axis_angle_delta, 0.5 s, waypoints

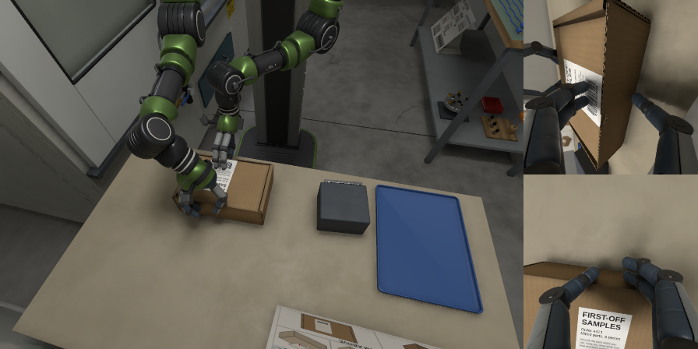R 712 -71 873, 24 5 -97, 20 -98 0, 32, tips 0 -25 146, 12 24 146, -12 24 147. L 545 -68 858, 73 -2 -68, -68 2 -73, 61, tips 0 39 146, 12 -39 146, -12 -39 147. Base. Camera 993 152 1472, -56 -14 -82, -18 98 -4

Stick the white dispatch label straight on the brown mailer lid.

right position: 0.2 -0.1 0.9; rotation: -0.23 0.22 0.95 0.3; gripper: 8.2; thumb: 0.0 -3.1 -0.2; index: 0.0 2.0 0.0; middle: 0.0 2.0 0.0
left position: -0.1 0.1 0.4; rotation: 0.19 0.98 0.07 1.0; gripper: 5.7; thumb: 0.0 0.1 0.0; index: 0.0 0.4 0.0; middle: 0.0 0.4 0.0
base: 0.0 0.0 0.0
